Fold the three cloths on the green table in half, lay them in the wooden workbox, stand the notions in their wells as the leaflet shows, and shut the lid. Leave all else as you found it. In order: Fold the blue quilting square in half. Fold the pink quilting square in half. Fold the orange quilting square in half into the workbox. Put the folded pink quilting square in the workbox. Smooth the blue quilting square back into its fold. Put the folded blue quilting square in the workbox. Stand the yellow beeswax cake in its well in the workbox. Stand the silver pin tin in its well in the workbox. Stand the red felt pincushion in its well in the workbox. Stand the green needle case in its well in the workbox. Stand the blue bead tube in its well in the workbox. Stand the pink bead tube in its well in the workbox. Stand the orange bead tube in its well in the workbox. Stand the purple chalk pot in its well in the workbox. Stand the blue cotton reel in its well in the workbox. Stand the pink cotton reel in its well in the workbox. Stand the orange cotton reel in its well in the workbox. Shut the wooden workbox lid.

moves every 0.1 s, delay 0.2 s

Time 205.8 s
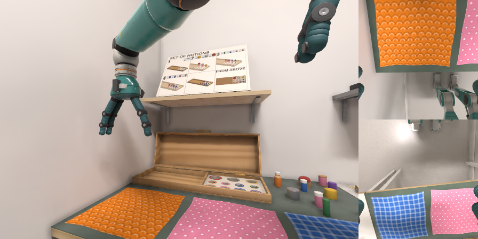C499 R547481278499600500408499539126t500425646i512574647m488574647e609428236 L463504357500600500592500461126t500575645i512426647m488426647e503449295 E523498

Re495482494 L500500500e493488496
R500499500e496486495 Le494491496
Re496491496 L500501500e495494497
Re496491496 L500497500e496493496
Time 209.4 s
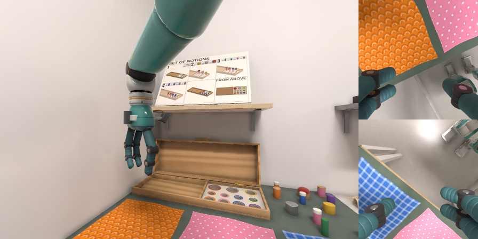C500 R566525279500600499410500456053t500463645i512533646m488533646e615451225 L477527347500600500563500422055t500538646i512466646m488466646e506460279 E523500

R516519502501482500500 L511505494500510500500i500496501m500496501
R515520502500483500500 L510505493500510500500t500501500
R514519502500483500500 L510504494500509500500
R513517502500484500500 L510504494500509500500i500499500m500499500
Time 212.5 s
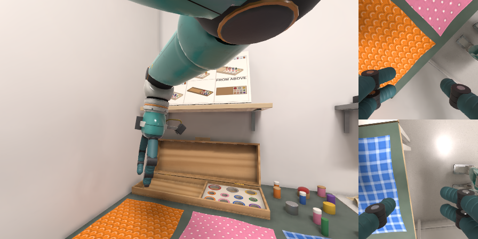C500 R584547282500600500460500408053t500464645i512534647m488534647e620463222 L480530343484599497528502404053t500535645i512466647m488466647e511474274 E523500

L494496503499500509500e497520504
L497493503500500509500e496519502
L500492504501499509500e496519502
L503489505503498509500e496517501
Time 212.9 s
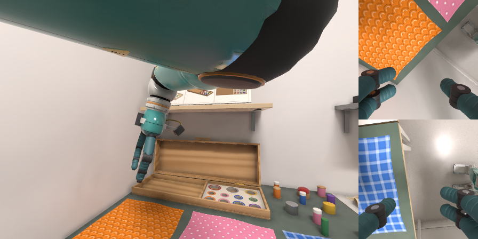C500 R584548282500600500460500408053t500464645i512534647m488534647e620463222 L476528345472596496528504404053t500535645i512466647m488466647e509482276 E523500

L508489505504498508500e497517501
L514485506507498507500e497513499
L519484507509497506500e498512499
L524480508512497505500e498510498
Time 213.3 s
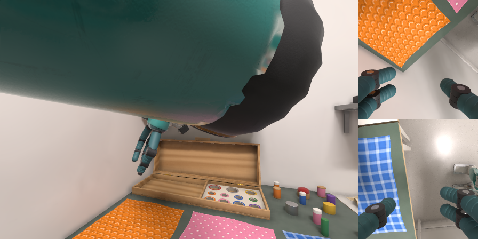C500 R584548282500600500460500408053t500464645i512534647m488534647e620463222 L477524347460592498529511405053t500535645i512466647m488466647e508490276 E523500

L530482507513497503500e499510498
L535480506515498501500e500507497
L539483504515499499500e500508497
L543484501514501497500e500507497
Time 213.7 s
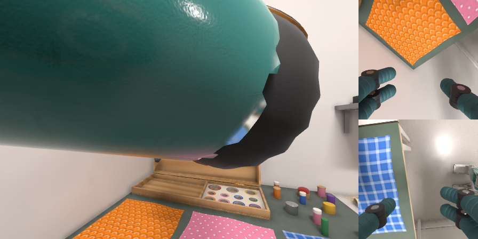C500 R584548282500600500460500408053t500464645i512534647m488534647e620463222 L487516350453588511532529410053t500535645i512466647m488466647e507494276 E523500

L545488498513502496500e499508496
L547492495513503495500e499508496
L548497492512504493500e498510496
L546501491511504491500e498512497
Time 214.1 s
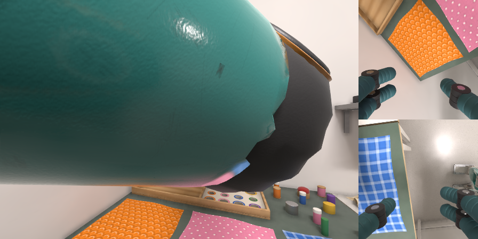C500 R584547282500600500460500408053t500464645i512534647m488534647e620463222 L506509351456585530532546417053t500535645i512466647m488466647e507497274 E523500

L543504490511503490500e496515498
L539508490511502489500e494518499
L536510491511501486500e492520499
L534514491511500484500e490523499
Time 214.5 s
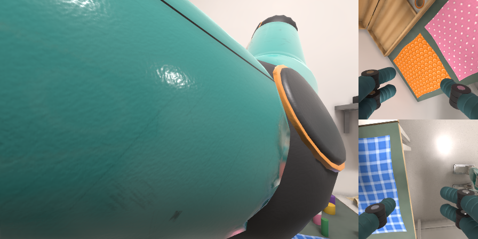C500 R584548282500600500460500408053t500464645i512534647m488534647e620463222 L526509347467582546534556425053t500535645i512466647m488466647e506503273 E523500

L533517488511500482500e487527498
L533520483509501481500e485529498
L535523478507502480500e483529497
L538526471504505480500e482528498
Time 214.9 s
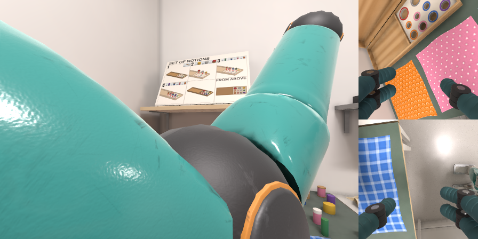C500 R584548282500600500460500408053t500464645i512534647m488534647e620463222 L541514343485579560547559434053t500535645i512466647m488466647e501512272 E523500

L540525465501509481500e481525500
L541525459498514483500e480520505
L539522458495518487500e481513511
L533518461494521492500e483505516
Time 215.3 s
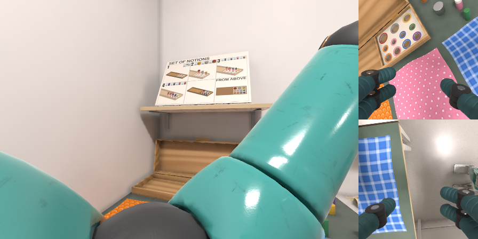C500 R584548282500600500460500408053t500464645i512534647m488534647e620463222 L558525331512575565558548434053t500535645i512466647m488466647e494524271 E523500

L526516466494522496500e484499521
L520513470494522499500e485494524
L514513473493521501500e486490525
L508511477493520502500e487487526
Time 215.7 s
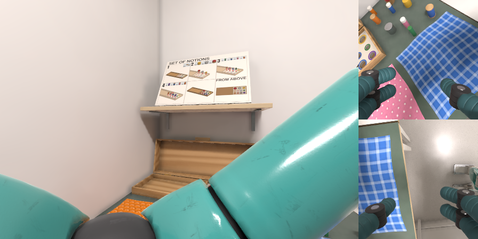C500 R584548282500600500460500408053t500464645i512534647m488534647e620463222 L573533313538576552542536417053t500535645i512465647m488465647e487527277 E523500

L502510480492519503500e487484526
L497511482492517505500e487483525
L494510484492515505500e488481524
L491510486491513505500e487481523
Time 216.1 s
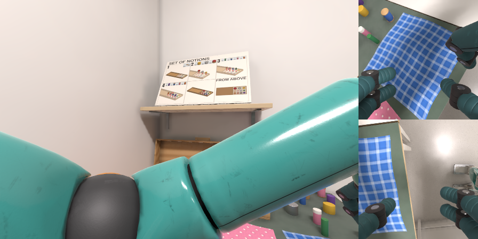C500 R584548282500600500460500408053t500464645i512534647m488534647e620463222 L577539301548582531515528405053t500535645i512465647m488465647e481523288 E523500

L487509488491512506500e487480522
L484508490490510506500e488480520
L483508491490509506500e488480518
L482507492490507507500e488480516
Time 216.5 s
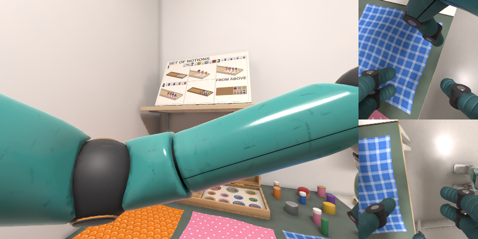C500 R584548282500600500460500408053t500464645i512534647m488534647e620463222 L573545294545589512494517402053t500535645i512465647m488465647e476515297 E523500

L481505493491506507500e489480514
L480504494491505507500e490480513
L480503496492504507500e491479512
L480502498493504507500e493478511
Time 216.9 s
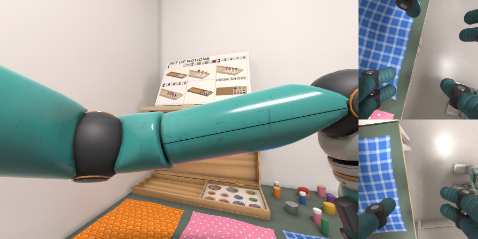C500 R584548282500600500460500408053t500464645i512534647m488534647e620463222 L565548289536593495482502402053t500535645i512465647m488465647e470506304 E523500

L481500501495504508500e495476510
L481499504498504509500e498474508
L483497507501505509500e501473506
L486496508503506508500e504474503
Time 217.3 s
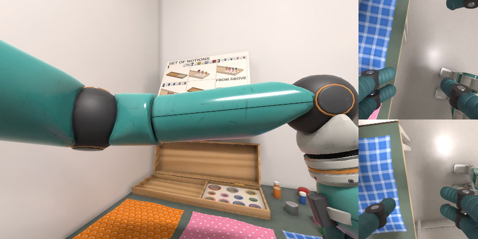C500 R584548282500600500460500408053t500464645i512534647m488534647e620463222 L556549288525596484476490403053t500535645i512465647m488465647e467497309 E523500

L489496510505506508500e506478501
L492496511507506507500e508480500
L494496510507506506500e508483499
L495495509506505505500e507485499
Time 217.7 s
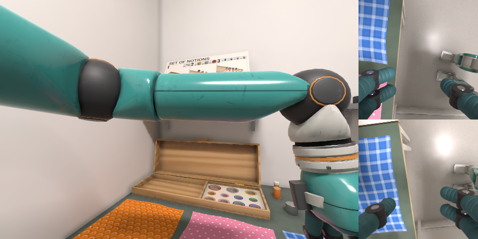C500 R584548282500600500460500408053t500464645i512534647m488534647e620463222 L549548292512598487470491405053t500535645i512465647m488465647e468486311 E523500

L496495509505504505500e506487498
L496497507505504504500e505491499
L497497506504503503500e503492499
L498498504503502502500
